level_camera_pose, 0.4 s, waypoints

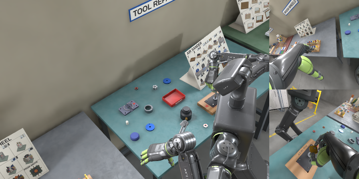R 410 1290 1284, 27 94 -22, -58 -2 -81, 16, tips 17 25 107, 17 67 108, 6 44 67, -10 42 59, -21 41 53. L 3 1018 621, 0 100 0, 94 0 -33, 96, tips 15 12 123, 21 -106 124, 4 -106 125, -13 -107 122, -28 -104 102. Base. Camera 2266, -7 69 72, 100 10 0
R602822571527594478442498419016t500500500i500500500m500500500r500500500l500500500 L501754405500600500594500467096t500500500i500500500m500500500r500500500l500500500 B500500500

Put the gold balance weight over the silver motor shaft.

R603824571527594478442498419013t500501499i500496499r500500499l500501500
